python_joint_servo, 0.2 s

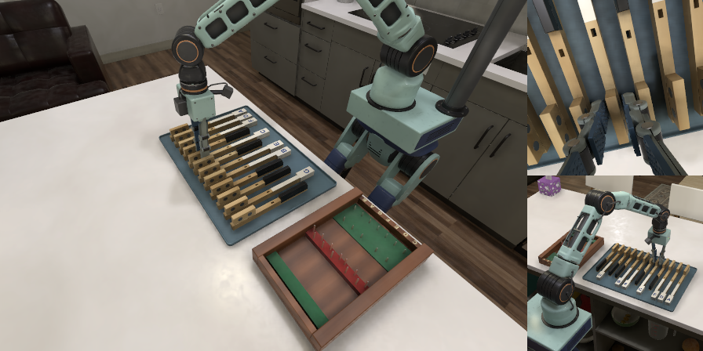R joints 3 44 -18 79 17 55 -28, 615 -146 54, 7 1 -100, -5 100 0, 21. Torso joints 357. Base. Camera 770 459 562, -35 -60 -72, -86 51 -1
arm.servo_j([0.060, 0.770, -0.310, 1.387, 0.293, 0.961, -0.494])
arm.gripper.move(0.021)
torso.move(0.357)
base.move(0.000, 0.000, 0.000)

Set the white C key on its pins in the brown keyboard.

arm.gripper.move(0.001)
